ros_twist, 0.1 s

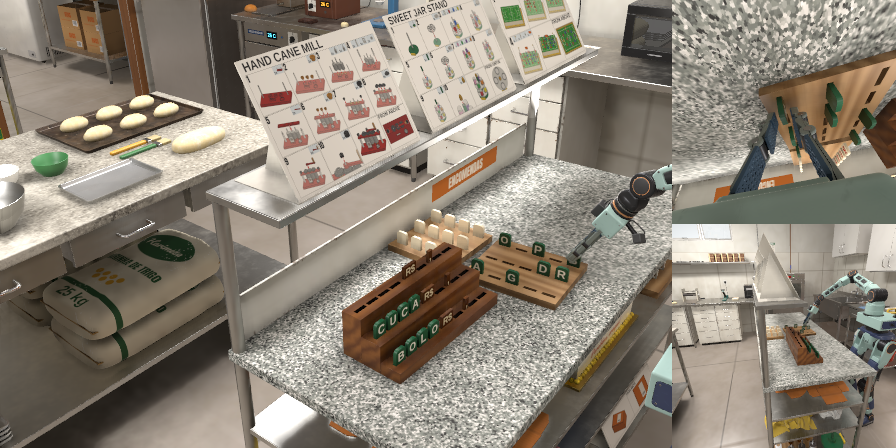R 459 -394 60, 52 3 -85, -5 100 0, 25. Base. Camera -120 1228 1046, 58 -66 -48, -76 -65 -4

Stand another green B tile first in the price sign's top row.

twist: {linear: {x: 0.000, y: 0.000, z: 0.000}, angular: {x: 0.00, y: 0.00, z: 0.00}}
gripper: {position: 0.000}
cmd_vel: {linear: {x: 0.000, y: 0.000}, angular: {z: 0.00}}
